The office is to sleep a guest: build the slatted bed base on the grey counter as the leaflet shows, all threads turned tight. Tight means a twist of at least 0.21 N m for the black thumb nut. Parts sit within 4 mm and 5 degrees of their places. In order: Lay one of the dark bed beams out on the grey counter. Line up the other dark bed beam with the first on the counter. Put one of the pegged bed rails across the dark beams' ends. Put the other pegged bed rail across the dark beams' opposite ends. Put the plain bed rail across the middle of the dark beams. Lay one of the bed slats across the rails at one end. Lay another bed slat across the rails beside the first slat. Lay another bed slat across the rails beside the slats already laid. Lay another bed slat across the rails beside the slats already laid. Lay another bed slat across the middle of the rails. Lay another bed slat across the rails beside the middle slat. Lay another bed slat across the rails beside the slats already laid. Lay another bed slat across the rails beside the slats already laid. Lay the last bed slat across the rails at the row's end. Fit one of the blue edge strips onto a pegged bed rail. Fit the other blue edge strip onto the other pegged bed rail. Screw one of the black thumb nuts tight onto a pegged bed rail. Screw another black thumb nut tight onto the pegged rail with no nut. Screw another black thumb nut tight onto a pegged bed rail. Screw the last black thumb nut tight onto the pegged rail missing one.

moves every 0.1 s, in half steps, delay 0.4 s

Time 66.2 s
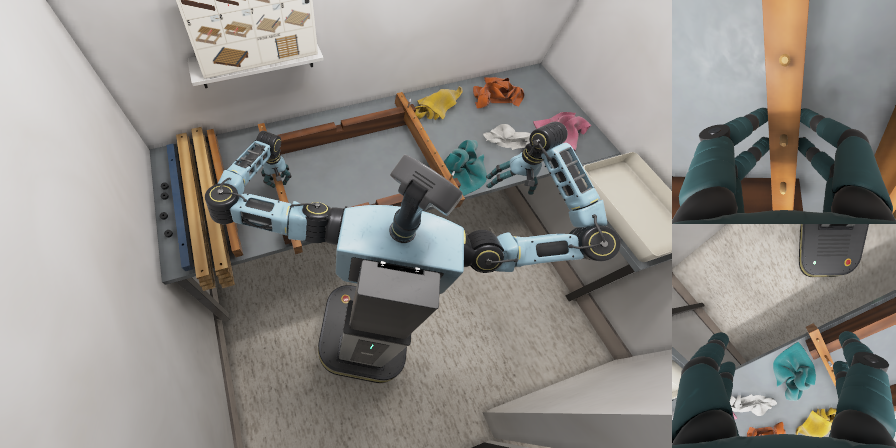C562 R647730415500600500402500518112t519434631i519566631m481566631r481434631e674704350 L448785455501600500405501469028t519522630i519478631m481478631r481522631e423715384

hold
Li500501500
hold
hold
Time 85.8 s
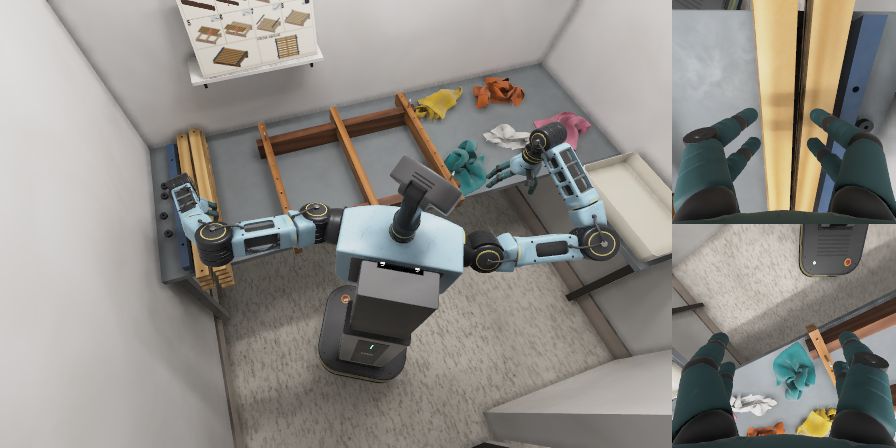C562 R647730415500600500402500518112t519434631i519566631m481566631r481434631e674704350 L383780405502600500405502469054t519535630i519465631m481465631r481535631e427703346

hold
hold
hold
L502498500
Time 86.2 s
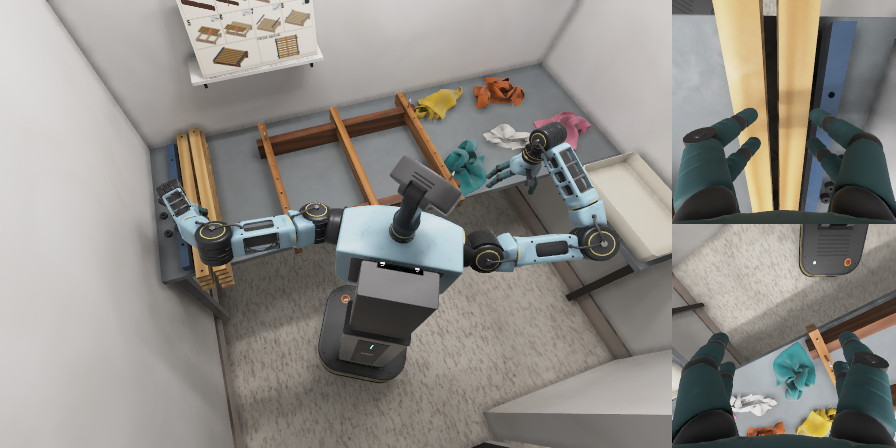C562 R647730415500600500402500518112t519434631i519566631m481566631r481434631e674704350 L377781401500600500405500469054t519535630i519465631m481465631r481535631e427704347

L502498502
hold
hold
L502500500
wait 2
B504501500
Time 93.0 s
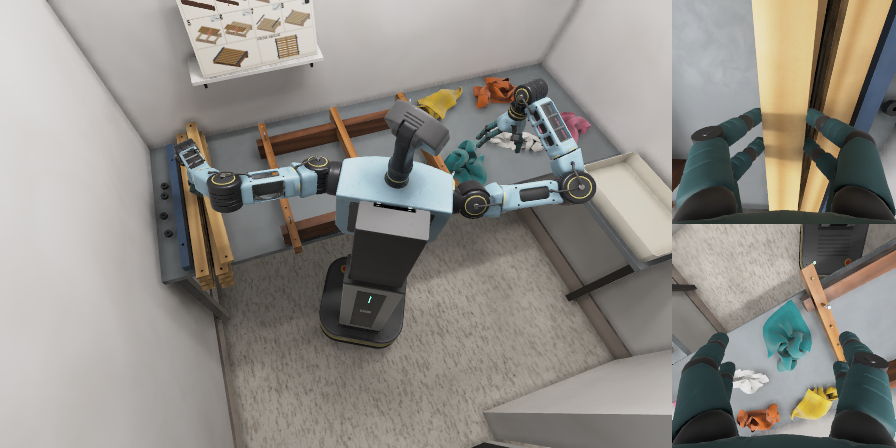C562 R647730458500600500402500517112t519434631i519566631m481566631r481434631e674704392 L383780442500600500408500461039t519527630i519473631m481473631r481527631e428702385

L620448563502460498500
L621460571502460498500
L620472578500460498500
L619480584500460498500
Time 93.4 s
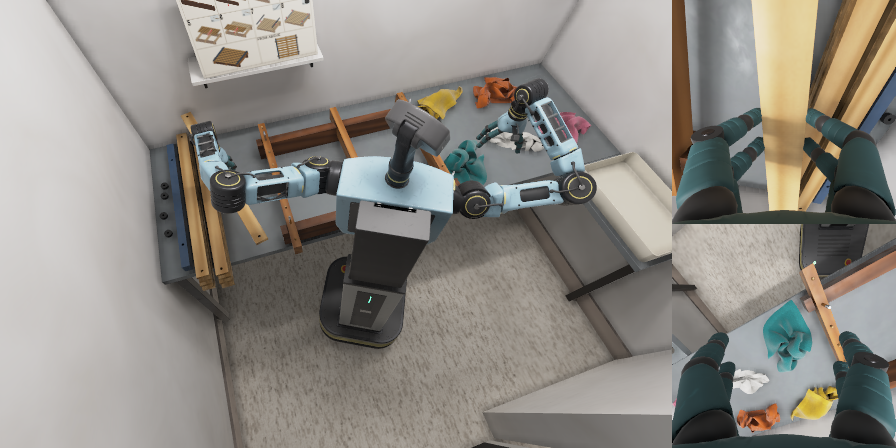C562 R647730458500600500402500517112t519434631i519566631m481566631r481434631e674704392 L400766449499600500417499444039t519527630i519473631m481473631r481527631e432695382

L619486586502460498500
L618490588502462498500
L618492588502462500500e468536602
L618494590502462500500e468556616
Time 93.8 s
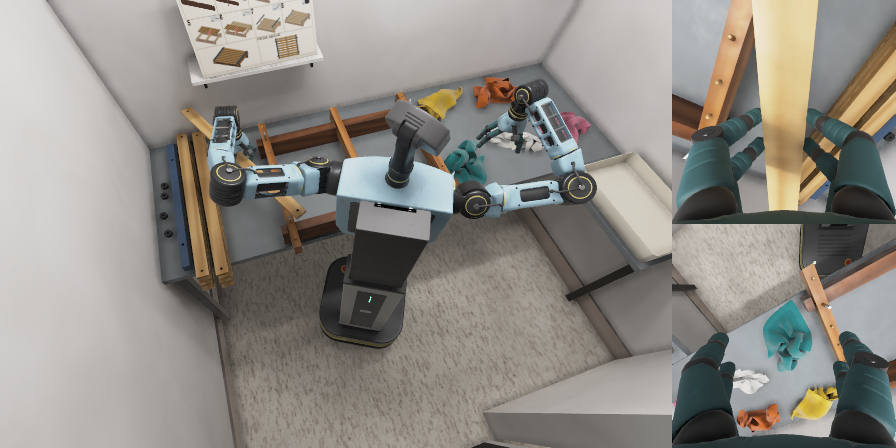C562 R647730458500600500402500517112t519434631i519566631m481566631r481434631e674704392 L419759461499600500432499427039t519527630i519473631m481473631r481527631e431692386

L618492590504462499500
L618490590504462497500
L616488588502462498500
L616488586502464498500
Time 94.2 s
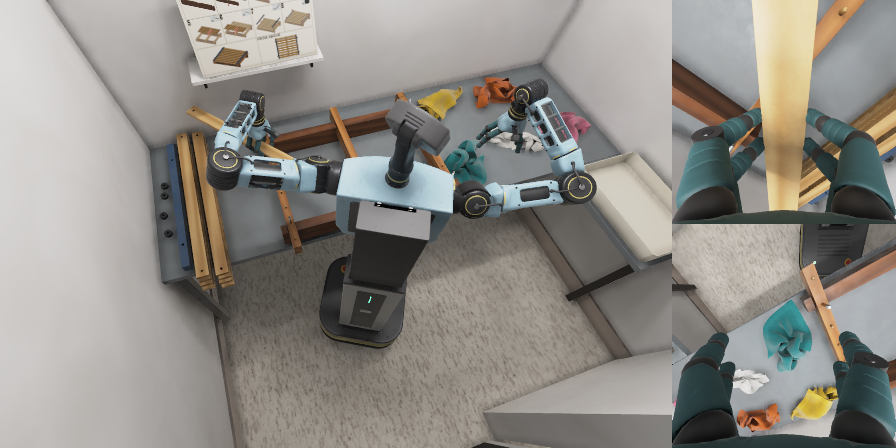C562 R647730458500600500402500517112t519434631i519566631m481566631r481434631e674704392 L438757475498600499449498414039t519527630i519473631m481473631r481527631e426694400

L616488586502462498500
L616488586502462500500e574604651
L618488586502464500500e584556637
L618486588502464502500e591514626
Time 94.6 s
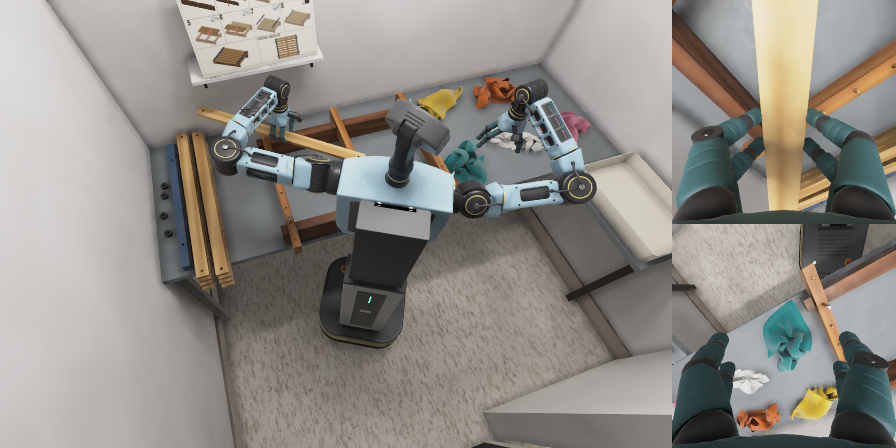C562 R647730458500600500402500517112t519434631i519566631m481566631r481434631e674704392 L456756490498600499469499405039t519527630i519473631m481473631r481527631e423708422

L618486588502466502500e591482612
L614490591502466502500e593466600
L610496593504466501500e596452589
L607502596504464501500e603448580
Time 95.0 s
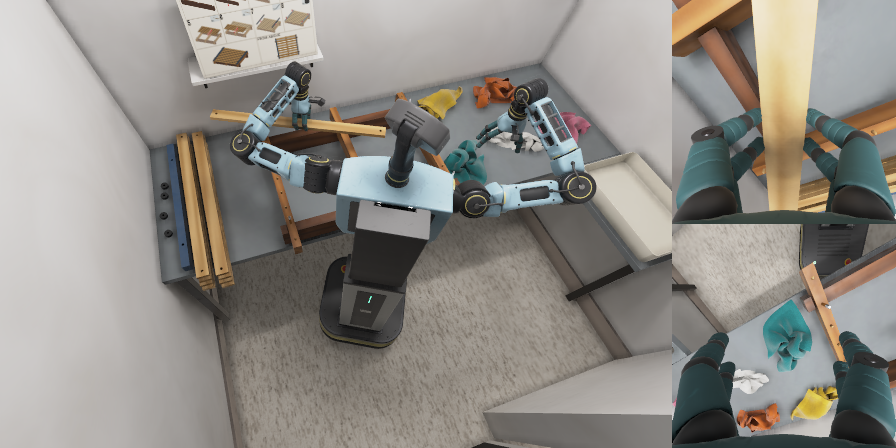C562 R647730458500600500402500517112t519434631i519566631m481566631r481434631e674704392 L472755503500600499487499401039t519527630i519473631m481473631r481527631e433727447

L599512601504466501500e609462567
L590526604504468501500e620476560
L569548601504474499500e618492550
L542572595504480499500
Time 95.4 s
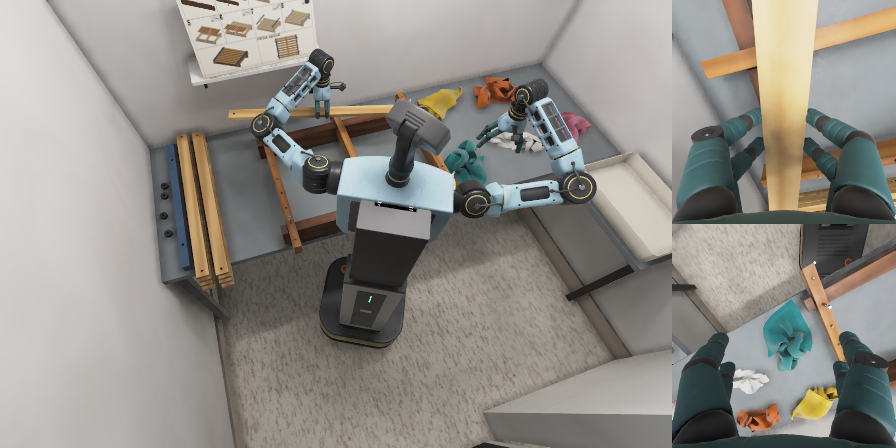C562 R647730458500600500402500517112t519434631i519566631m481566631r481434631e674704392 L491753518499600498507498400039t519527630i519473631m481473631r481527631e448723465

L513582579
L490580558504496501500
L481564537
L482546519
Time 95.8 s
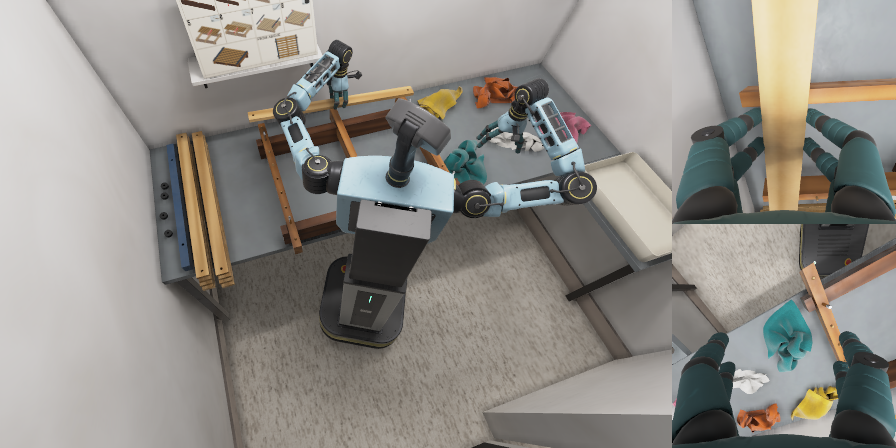C562 R647730458500600500402500517112t519434631i519566631m481566631r481434631e674704392 L509757536499600498527498404039t519527630i519473631m481473631r481527631e467718476

L489530508
L494518501
L496510499
hold
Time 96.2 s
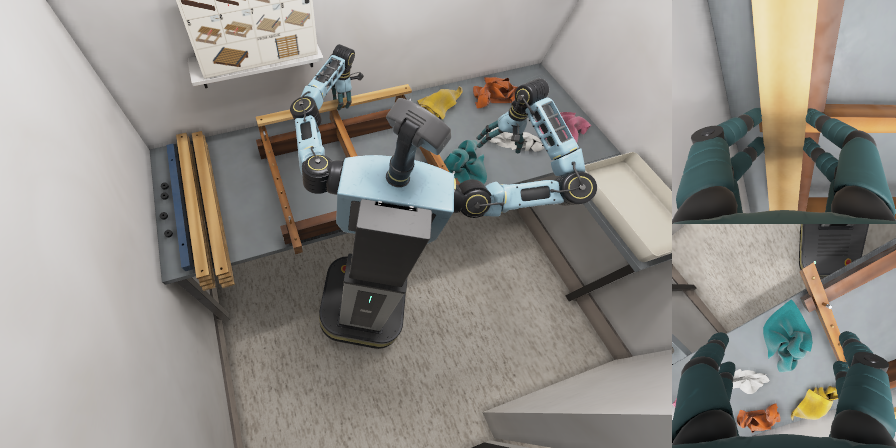C562 R647730458500600500402500517112t519434631i519566631m481566631r481434631e674704392 L510769548498600498532499405039t519527630i519473631m481473631r481527631e479721479

hold
hold
hold
hold
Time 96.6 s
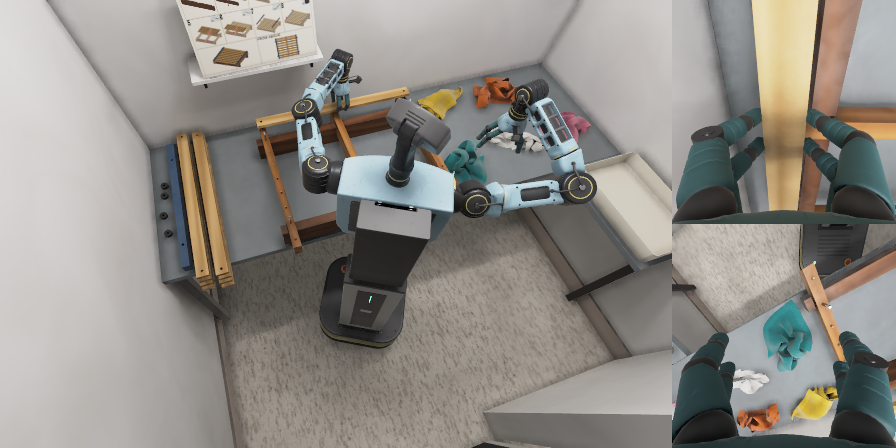C562 R647730458500600500402500517112t519434631i519566631m481566631r481434631e674704392 L509774549498600499532500405039t519527630i519473631m481473631r481527631e479723479

hold
L497496494
L495496493
hold
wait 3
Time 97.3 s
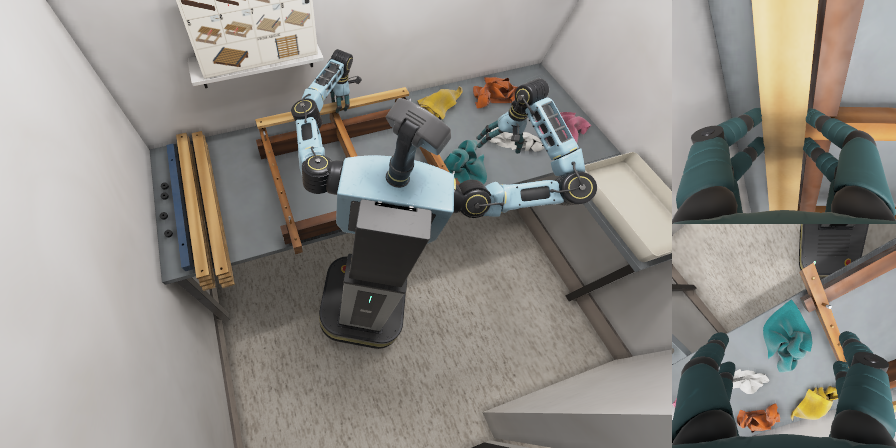C562 R647730458500600500402500517112t519434631i519566631m481566631r481434631e674704392 L509774549498600500531500405039t519527630i519473631m481473631r481527631e479723479

L500498498
L500500498
L500504498
L500508498
L500510498
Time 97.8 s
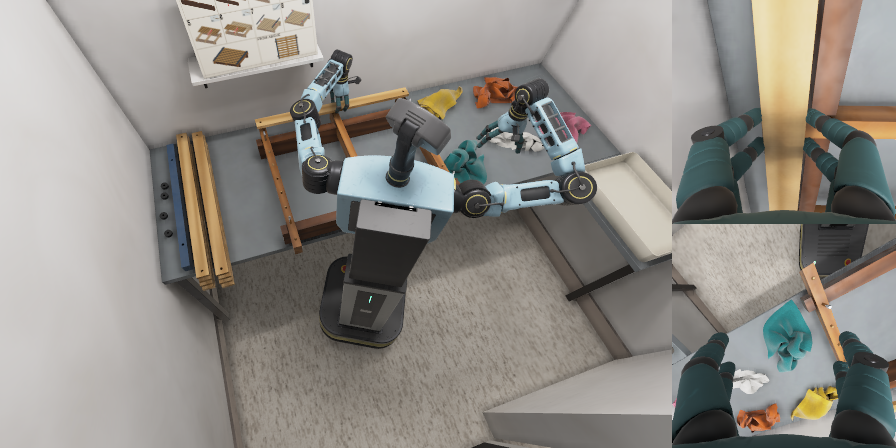C562 R647730458500600500402500517112t519434631i519566631m481566631r481434631e674704392 L509774548498600500531500405039t519527630i519473631m481473631r481527631e478723478

L500508498
L500506498
L498504500
L498504500
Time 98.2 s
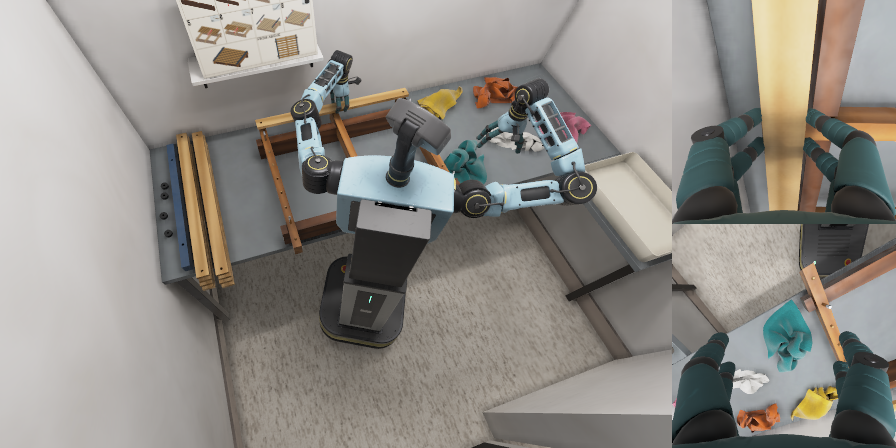C562 R647730458500600500402500517112t519434631i519566631m481566631r481434631e674704392 L509775549498600500532500405039t519527630i519473631m481473631r481527631e478723479

L498506498
L500506498
L499508496
L499512496
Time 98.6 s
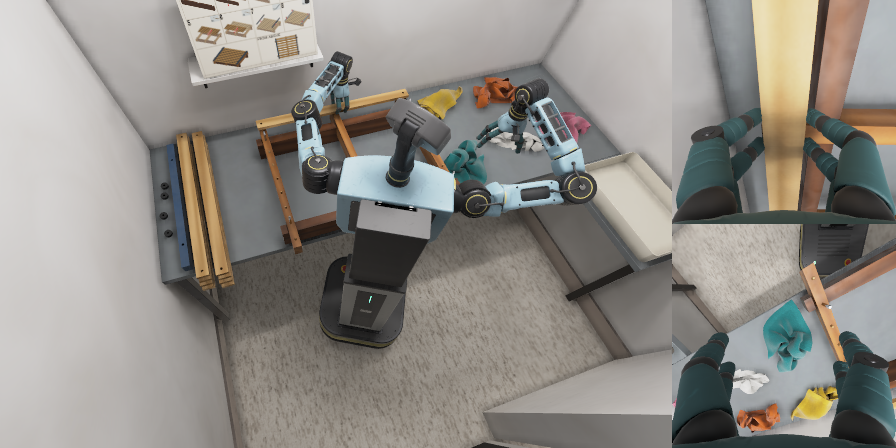C562 R647730458500600500402500517112t519434631i519566631m481566631r481434631e674704392 L509776549498600500532500405039t519527630i519473631m481473631r481527631e479724479

L497516494502500498500t500485496i500526491m500526491r500475492
Lt500495499i500509498m500509498r500491498
Lt500501500i500499500m500499500r500501500
Lt500503500i500497500m500497500r500503500
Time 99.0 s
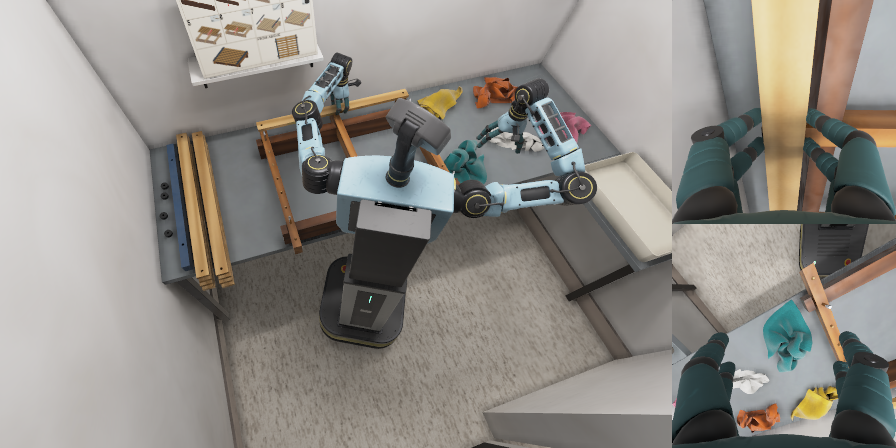C562 R647730458500600500402500517112t519434631i519566631m481566631r481434631e674704392 L509778549499600500531500405039t519527630i519473631m481473631r481527631e479724479

Lt500505500i500496500m500496500r500505500
Lt500506501i500494500m500494500r500507501
Lr500508501
Li500497500m500497500r500509501
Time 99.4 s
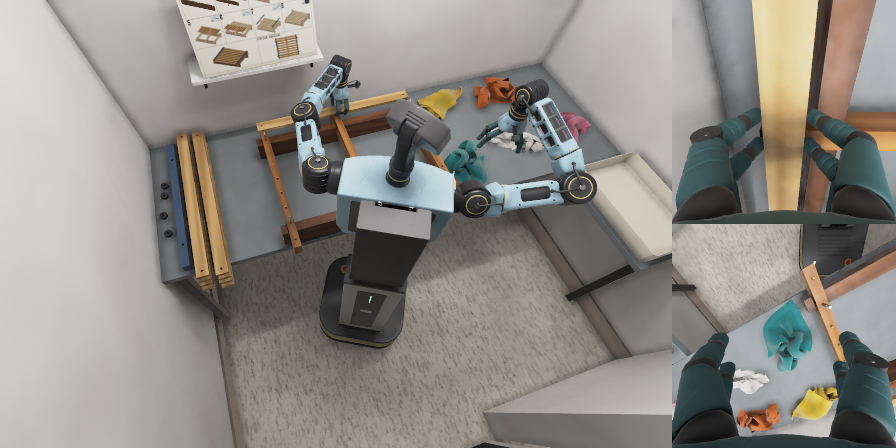C562 R647730458500600500402500517112t519434631i519566631m481566631r481434631e674704392 L509779549499600500531500405042t519529630i519471631m481471631r481528630e478725478

Lr500509501
Lr500508501
hold
Lr500506500
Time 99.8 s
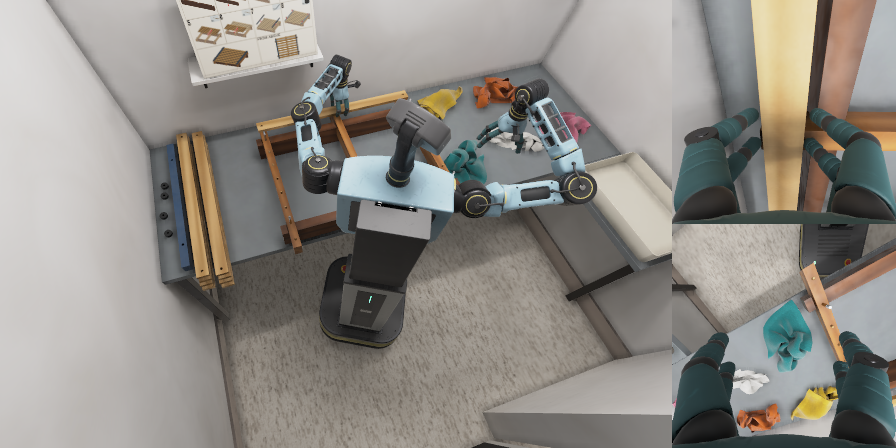C562 R647730458500600500402500517112t519434631i519566631m481566631r481434631e674704392 L509779549499600500531500405053t519535631i519465631m481465631r481531631e478725478

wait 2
L499480496r500504501
L501458496
L508440487502504500500r500500501
L514436474500510500500r500496500
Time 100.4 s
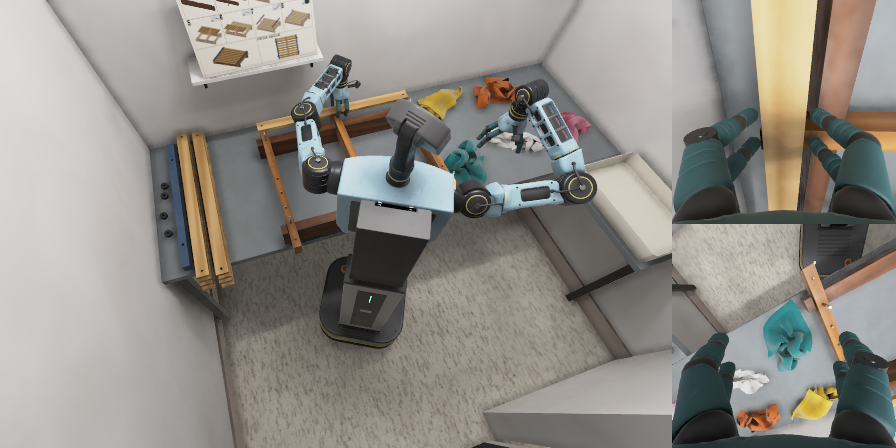C562 R647730458500600500402500517112t519434631i519566631m481566631r481434631e674704392 L509779549499600500531500405054t519535631i519465631m481465631r481537631e478725478

L515436449500520500500r500495499e459478494
L506438426500530500500t500499500i500501500m500501500e435486485
L476448406498538500500t500497500i500504500m500504500e407492471
L446462395498542500500t500493499i500510499m500510499r500493499
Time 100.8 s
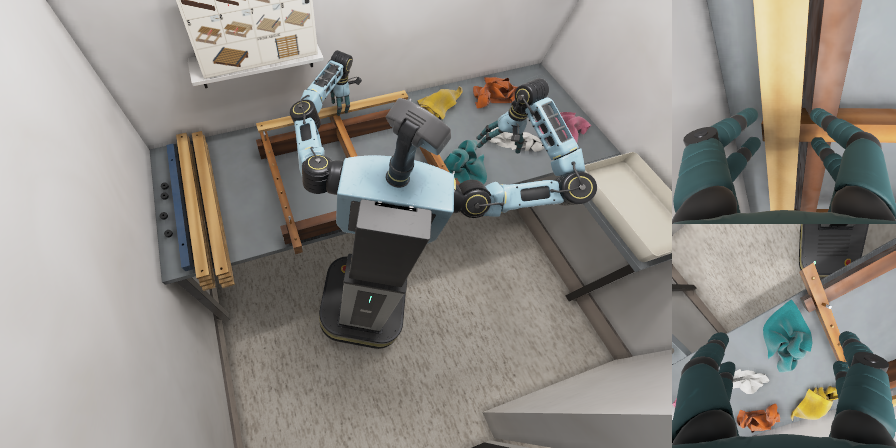C562 R647730458500600500402500517112t519434631i519566631m481566631r481434631e674704392 L510773548499600501530501405054t519535631i519465631m481465631r481540632e478724478

L418478393498542500500t499500500i500500501m500500499r500499500
L400492397498540500500t500502500i500497500m500497500
L389500403496536499500
L384506408496534501500
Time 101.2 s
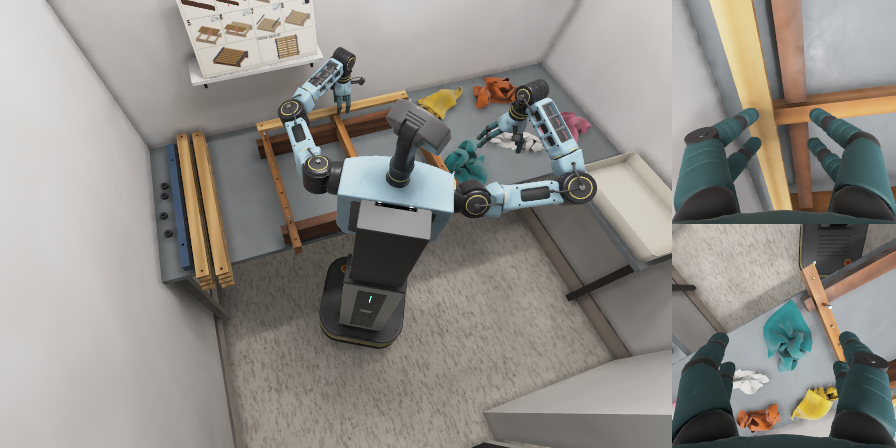C562 R648730458500600500402500517112t519434631i519566631m481566631r481434631e674704392 L510764537499600502514502401050t519533631i519467631m481467631r481535631e468721476

L382508412496534501500
L381512414496534501500
L379514416496534501500
L377514419496532501500
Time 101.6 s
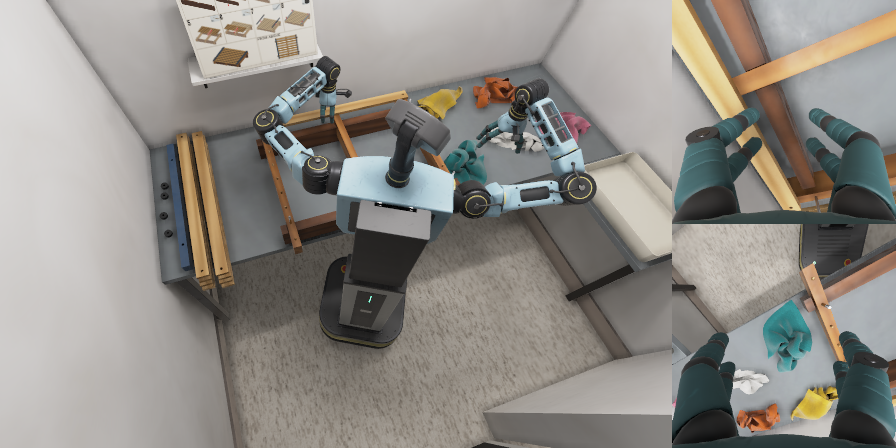C562 R647730458500600500402500517112t519434631i519566631m481566631r481434631e674704392 L497762523499600502495502400051t519534631i519467631m481467631r481534631e448722465

L377514421498532500500
L377516421498530500500
L377516421498532500500
L377516421498532500500
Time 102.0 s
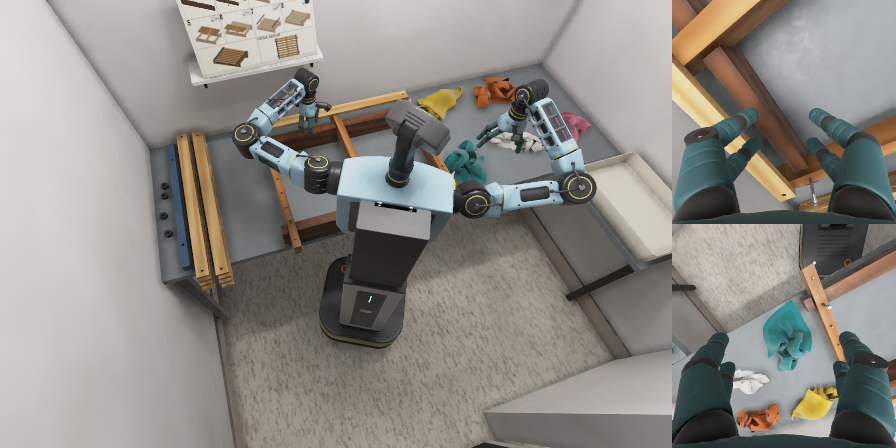C562 R647730458500600500402500517112t519434631i519566631m481566631r481434631e674704392 L476764507500600501474501404052t519534631i519466631m481466631r481534631e432721448

L379518420498532500500
L379516420498532500500e494466390
L381518418498532502500e501476397
L381516420500534502500
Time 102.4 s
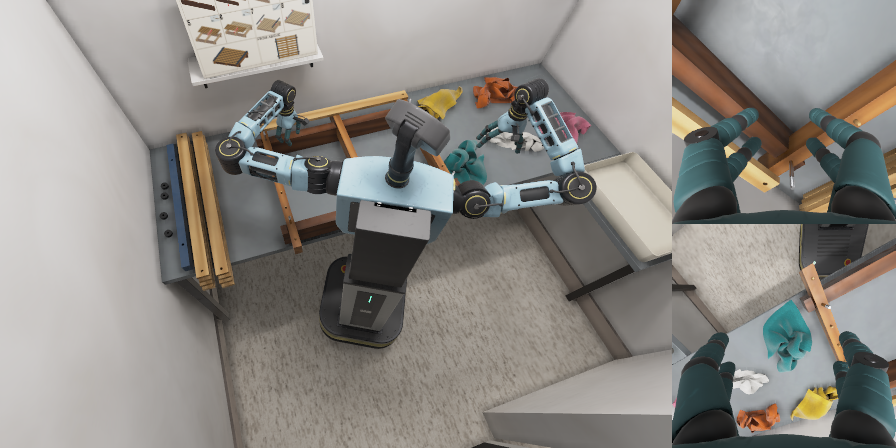C562 R647730458500600500402500517112t519434631i519566631m481566631r481434631e674704392 L456767495500600501457501410052t519534631i519466631m481466631r481534631e424715428

L381518418500534502500
L381520420500536500500
L383522418498536500500
L383524418498536500500
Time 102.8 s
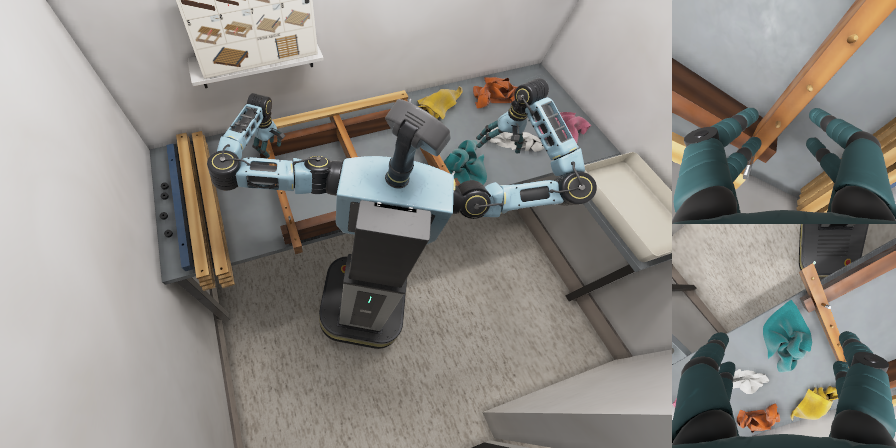C562 R647730458500600500402500517112t519434631i519566631m481566631r481434631e674704392 L439769484500600500443500418052t519534631i519466631m481466631r481534631e422709409

L383526418498536502500
L383528420500536502500
L384530422500536502500
L384532422500536502500e505510481
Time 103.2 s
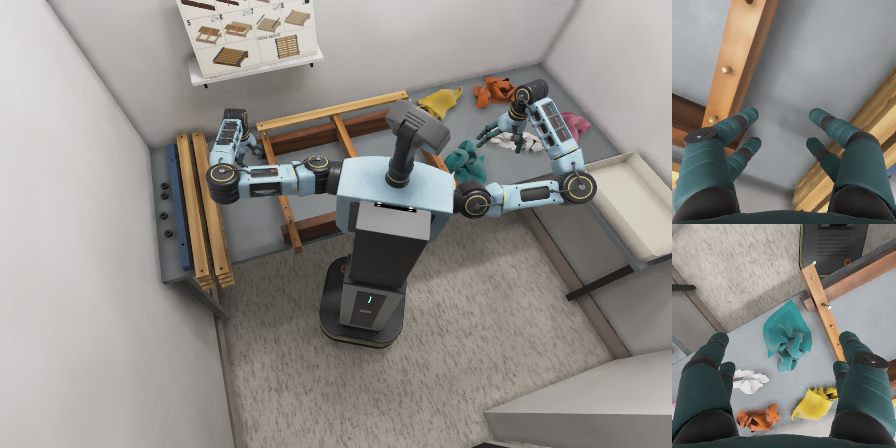C562 R647730458500600500402500517112t519434631i519566631m481566631r481434631e674704392 L420773471501600501428501430052t519534631i519466631m481466631r481534631e424706395

L386534424500536502500e502518488
L390534427500534502500
L406530439498528502500
L426524452498522502500
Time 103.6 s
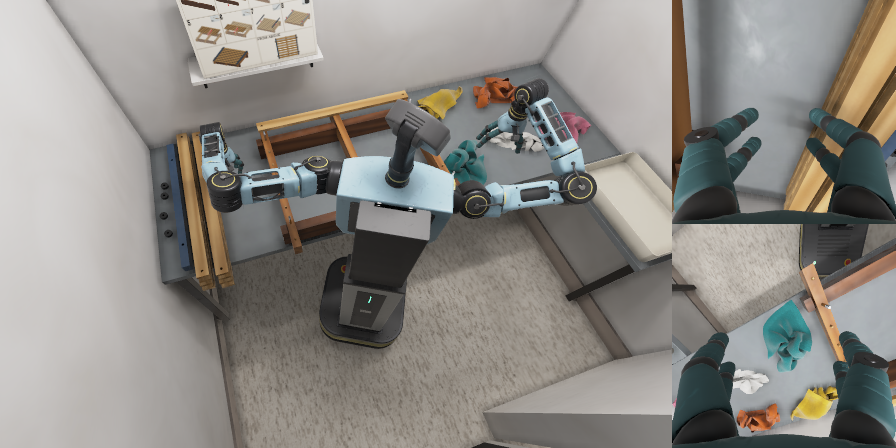C562 R647730458500600500402500517112t519434631i519566631m481566631r481434631e674704392 L399778456501600501415501448052t519534631i519466631m481466631r481534631e427705388

L455520470498514502500
L478520485500508502500
L493516495
L500512500
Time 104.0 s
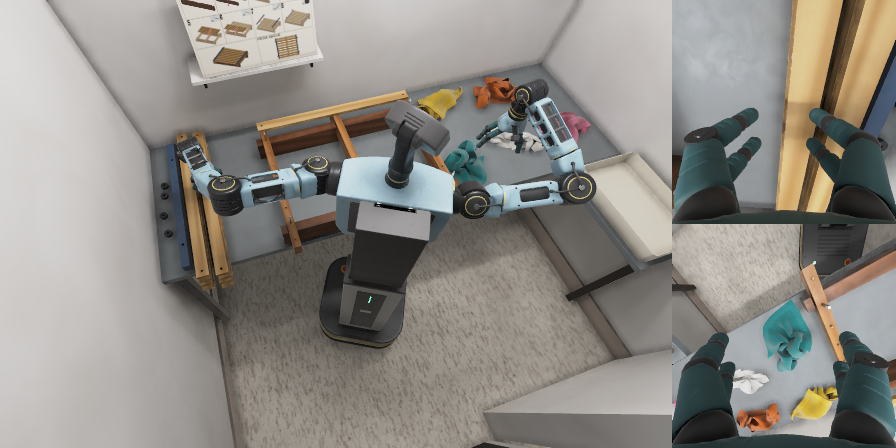C562 R647730458500600500402500517112t519434631i519566631m481566631r481434631e674704392 L381784445501600500407501464052t519534631i519466631m481466631r481534631e427708387

hold
hold
hold
hold
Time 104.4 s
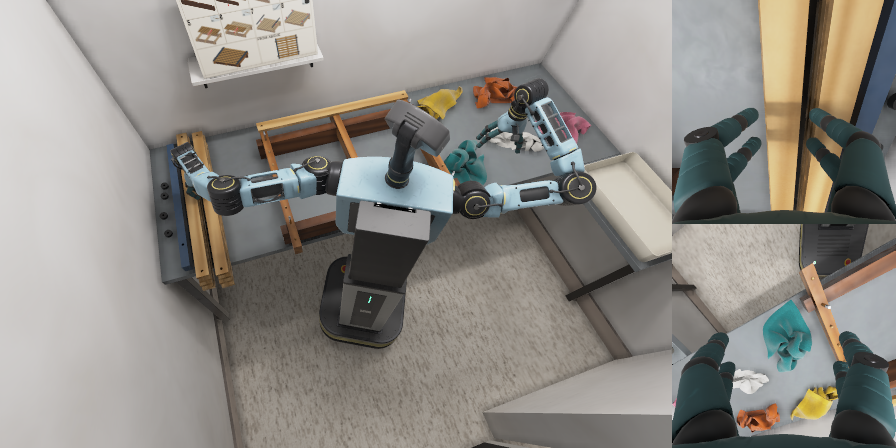C562 R647730458500600500402500517112t519434631i519566631m481566631r481434631e674704392 L377787442500600500405500469052t519534631i519466631m481466631r481534631e426710388

hold
hold
L502500500
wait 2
L504512501
L504526501
L502538502
L500540500
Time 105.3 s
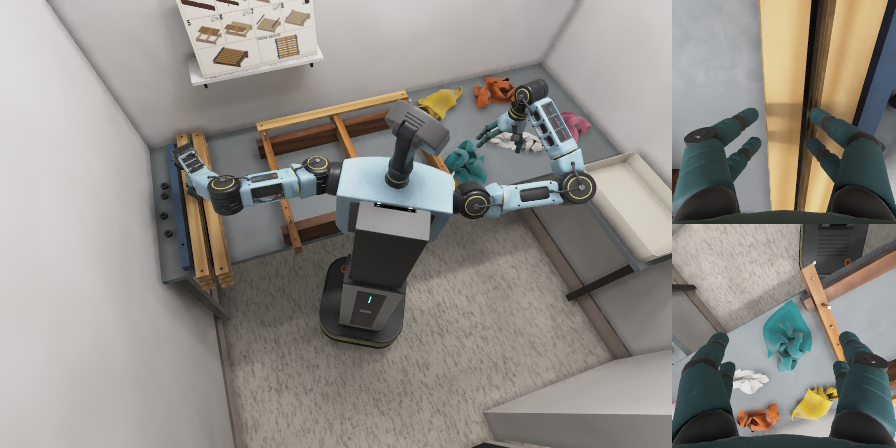C562 R647730458500600500402500517112t519434631i519566631m481566631r481434631e674704392 L377788443500600500405500469052t519534631i519466631m481466631r481534631e426710388

L500528500
hold
L502504500
L502500498t500495500i500505500m500505500r500495500
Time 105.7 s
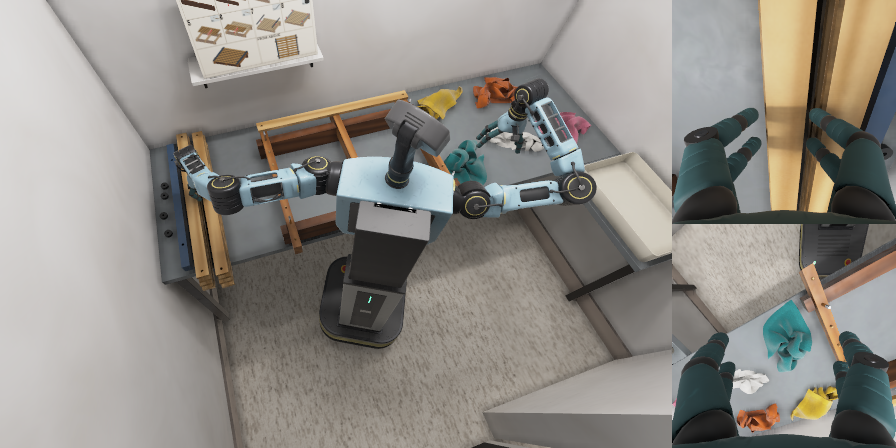C562 R647730458500600500402500517112t519434631i519566631m481566631r481434631e674704392 L378792443500600500405500469052t519534631i519466631m481466631r481534631e426711389

hold
Lt500495500i500505500m500505500
Lt500501500i500505500m500505500r500495500
Li500505500m500505500r500495500
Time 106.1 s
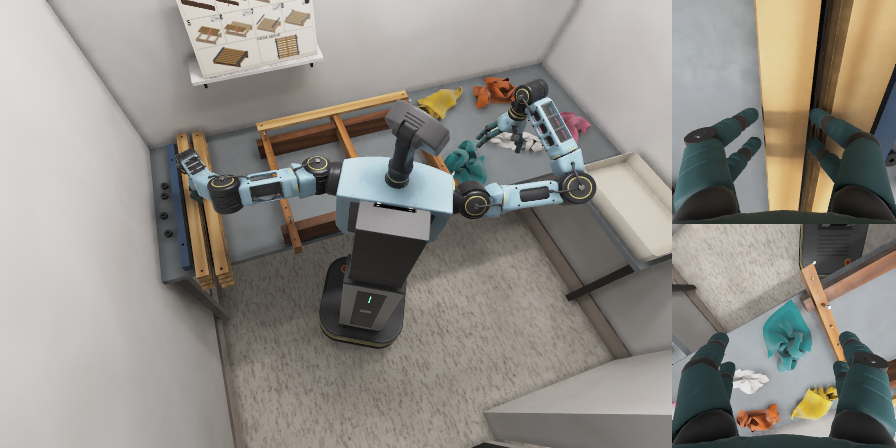C562 R647730458500600500402500517112t519434631i519566631m481566631r481434631e674704392 L378795443500600500405500469052t519534631i519466631m481466631r481534631e425712390

Lt500498500i500501500m500501500r500499500
Lt500486497i500518495m500518495r500481495
Lt500475492i500534486m500534486r500465486
Lt500470487i500544477m500544477r500456477
Lt500473490i500541480m500541480r500460481
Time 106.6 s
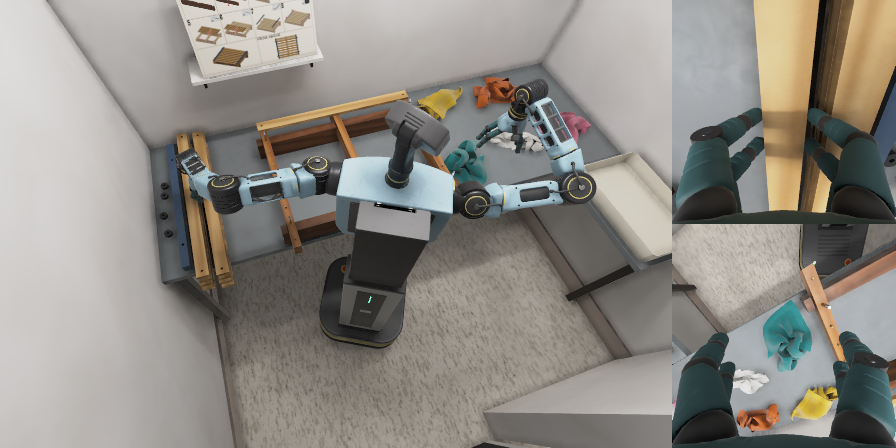C562 R647730458500600500402500517112t519434631i519566631m481566631r481434631e674704392 L378795443500600500405500469044t519531631i519471631m481471631r481530631e425712390

Lt500476491i500538482m500538482r500463483
Lt500477492i500536484m500536484r500465485
Lt500478493i500535485m500535485r500466486
Lt500479493i500534485m500534485r500467486
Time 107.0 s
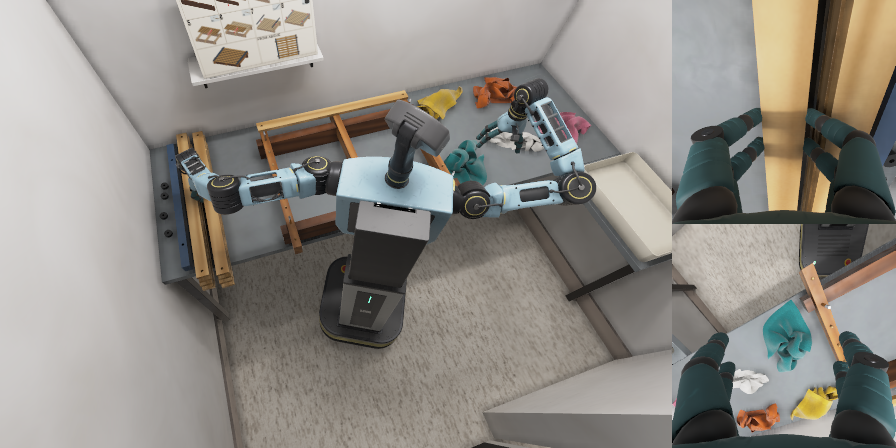C562 R647730458500600500402500517112t519434631i519566631m481566631r481434631e674704392 L378795443500600500405500469038t519527630i519473631m481473631r481527630e425712390

Li500533486m500534486
L504486497m500533486r500468487
L510466499500504500500
L528438498500510500500
L550414499500518500500
L575398501500524500500t500480494i500532487
L592392505500530500500
L603396515500534500500i500533487e526474456
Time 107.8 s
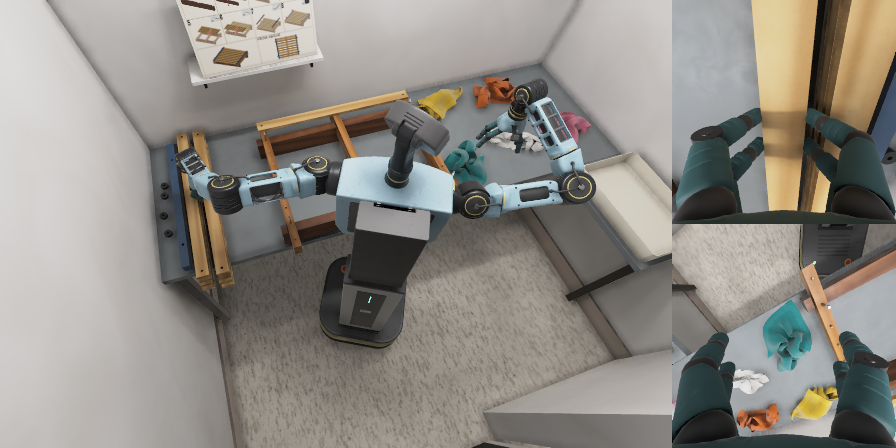C562 R647730458500600500402500517112t519434631i519566631m481566631r481434631e674704392 L378793443500600500405500469039t519527630i519472631m481472631r481527631e426711389

L611406526498538500500i500533486
L615418540498540500500
L619432552500542498500
L619446566500542498500
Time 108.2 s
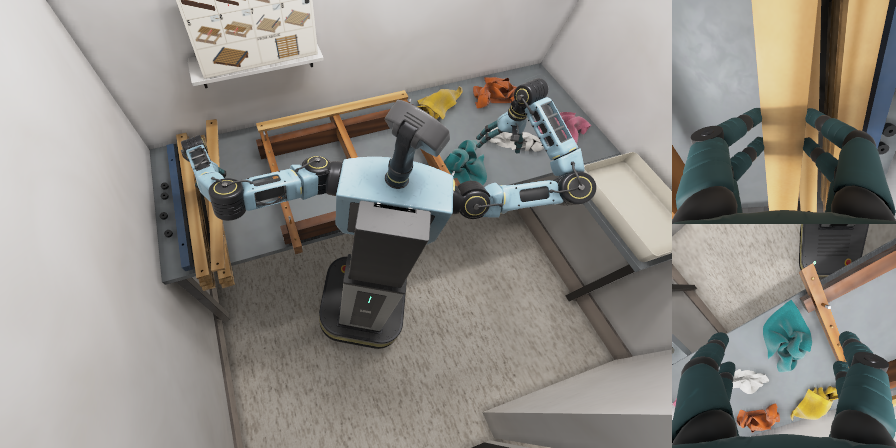C562 R647730458500600500402500517112t519434631i519566631m481566631r481434631e674704392 L390777444500600500402500482039t519527630i519472631m481472631r481527631e429705382

L620458576500540498500
L617468584500540498500
L618478590500540498500
L616484592500540498500
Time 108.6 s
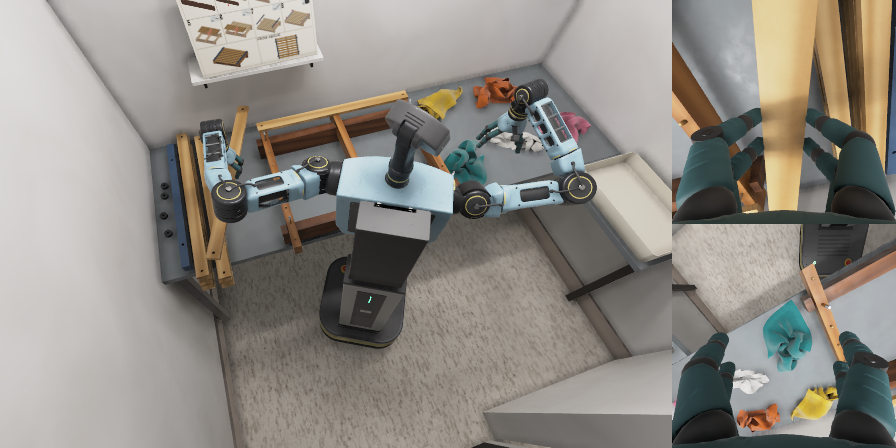C562 R647730458500600500402500517112t519434631i519566631m481566631r481434631e674704392 L408764451499600500400499504039t519527630i519472631m481472631r481527631e432702378

L615488595500538498500
L616490592502538498500
L616492592502538498500
L620490588502540498500
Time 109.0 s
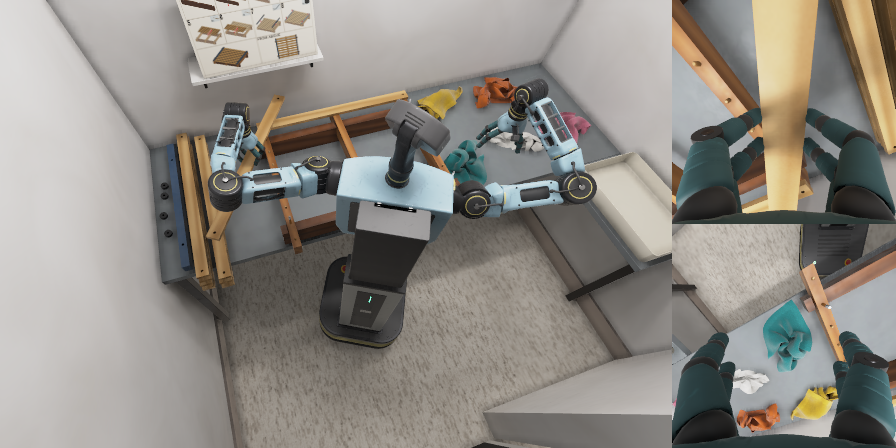C562 R647730458500600500402500517112t519434631i519566631m481566631r481434631e674704392 L427759464499600499404499526039t519527630i519472631m481472631r481527631e428702386

L621488586502540498500r500469488
L623486581502540498500
L625486579502540498500
L624486577500542500500
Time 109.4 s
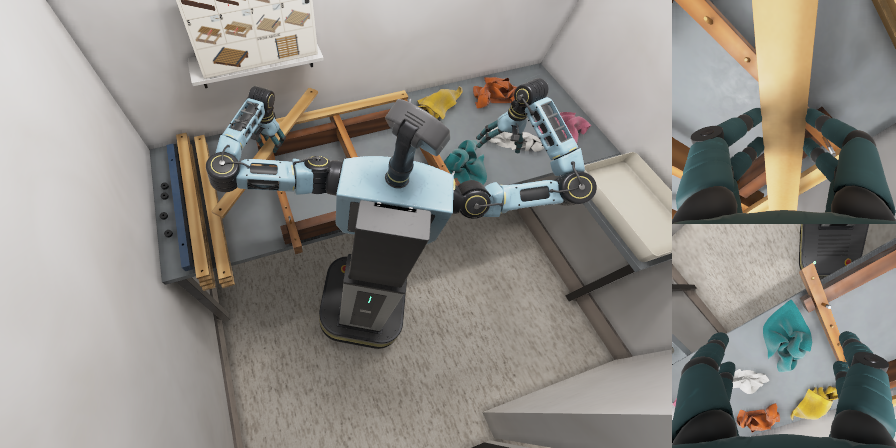C562 R647730458500600500402500517112t519434631i519566631m481566631r481434631e674704392 L443758478499600499410499544039t519527630i519472631m481472631r481527631e423705404

L626488577500542500500e557548643
L624492577500542500500e570540633
L623496579502540500500
L619502584502540500500
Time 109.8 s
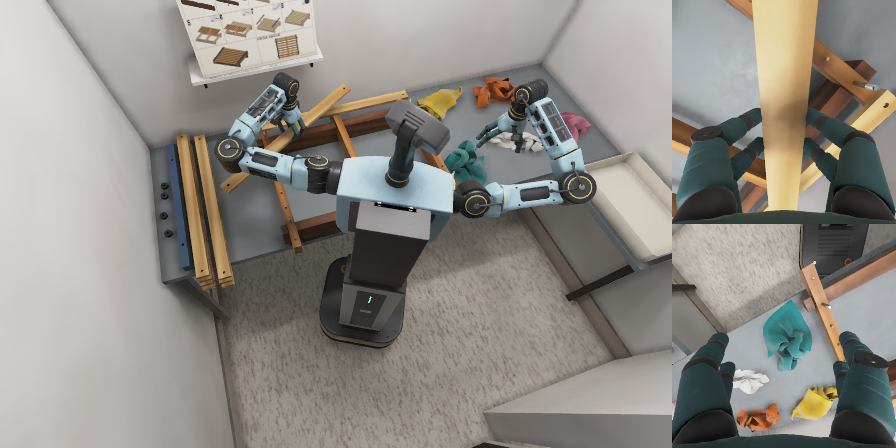C562 R647730458500600500402500517112t519434631i519566631m481566631r481434631e674704392 L464756494499600499424500565039t519527630i519472631m481472631r481527631e424714427

L616510588502538500500e598512605
L608518593502538500500e603500594
L603524594502534500500e605494582
L588526588502530500500
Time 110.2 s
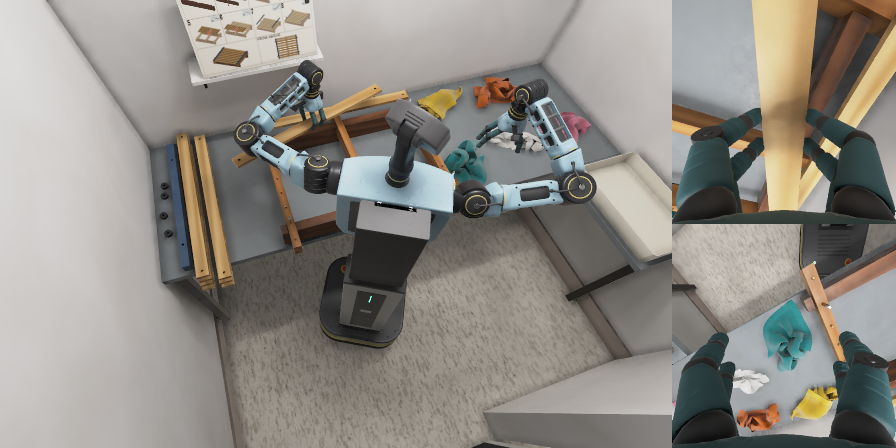C562 R647730458500600500402500517112t519434631i519566631m481566631r481434631e674704392 L484755507499600498441501581039t519527630i519472631m481472631r481527631e434721450

L569524575502524500500
L546522552504518499500
L524520529
L508518511
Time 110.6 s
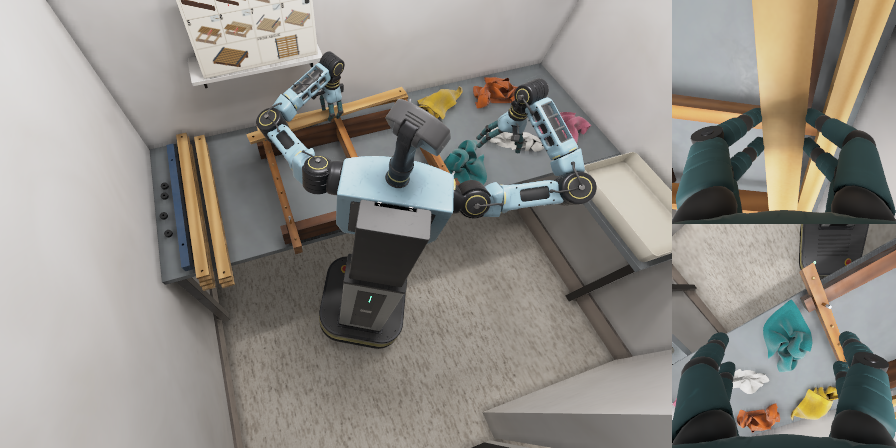C562 R647730458500600500402500517112t519434631i519566631m481566631r481434631e674704392 L502758522499600498459501591039t519527630i519472631m481472631r481527631e450723467

L500516502
hold
hold
L498500498
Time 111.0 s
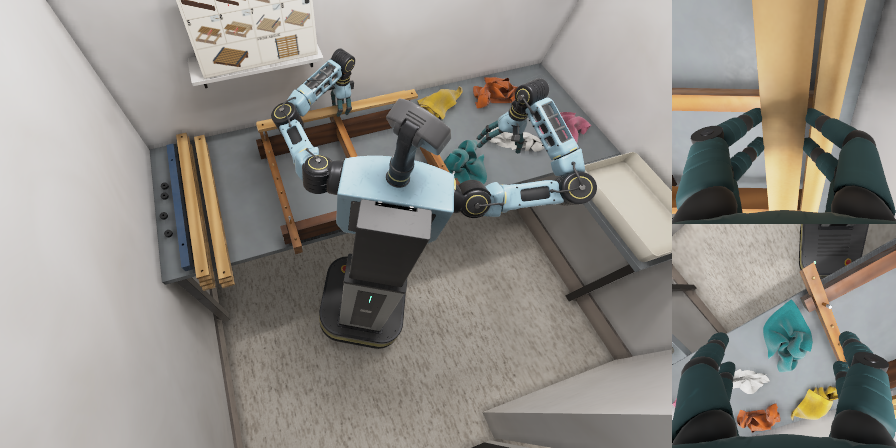C562 R648730458500600500402500517112t519434631i519566631m481566631r481434631e674704392 L510762531498600499468501595039t519527630i519472631m481472631r481527631e462723474

hold
hold
hold
hold
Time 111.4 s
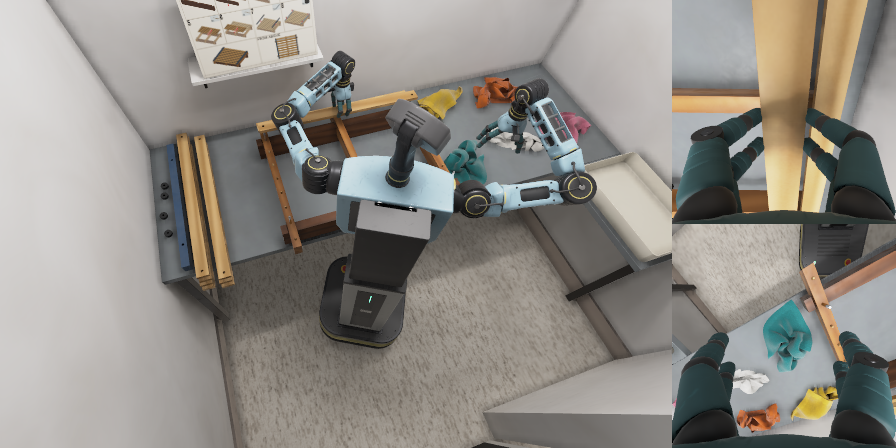C562 R647730458500600500402500517112t519434631i519566631m481566631r481434631e674704392 L510764531499600500468500595039t519527630i519472631m481472631r481527631e462723474

L495498497
hold
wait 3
L499498494
L499498492
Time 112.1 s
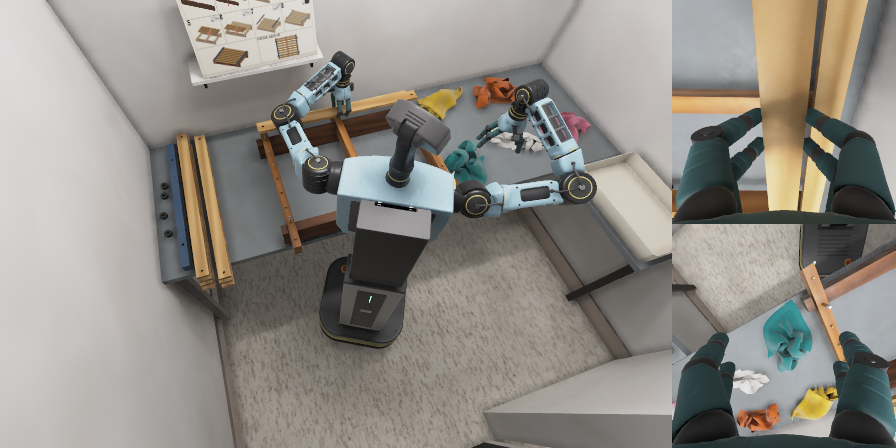C562 R647730458500600500402500517112t519434631i519566631m481566631r481434631e674704392 L510764531499600500468500595039t519527630i519472631m481472631r481527631e462724473

L499500492
hold
L497502496
L498504498
L498506498
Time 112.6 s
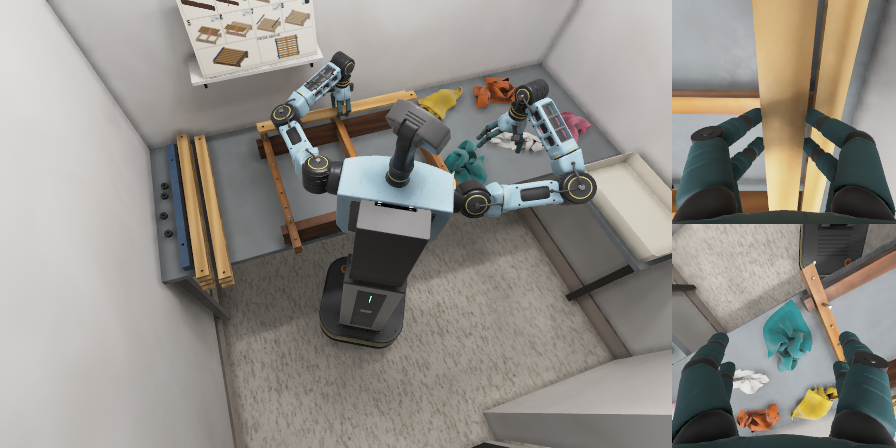C562 R647730458500600500402500517112t519434631i519566631m481566631r481434631e674704392 L510764531499600500468500595039t519527630i519472631m481472631r481527631e462724473

L498508498
L500508500
L498508502
L500508502
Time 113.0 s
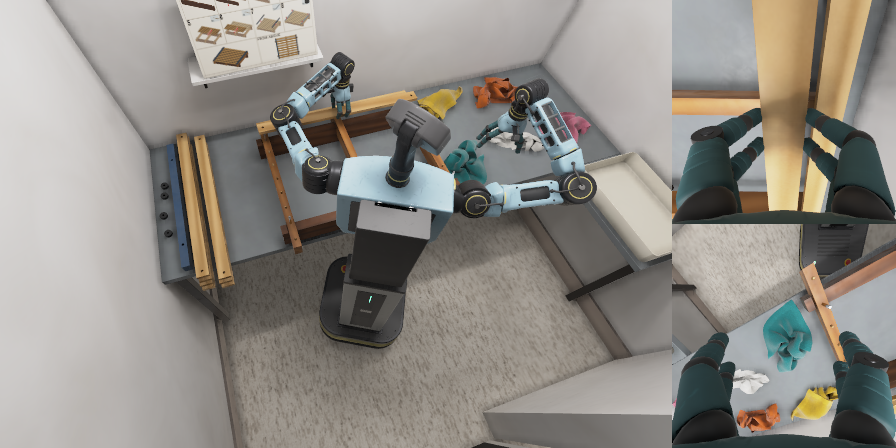C562 R647730458500600500402500517112t519434631i519566631m481566631r481434631e674704392 L510764530499600500468500595039t519527630i519472631m481472631r481527631e461724473

L498510500
L500510498
L498510498
L498510498
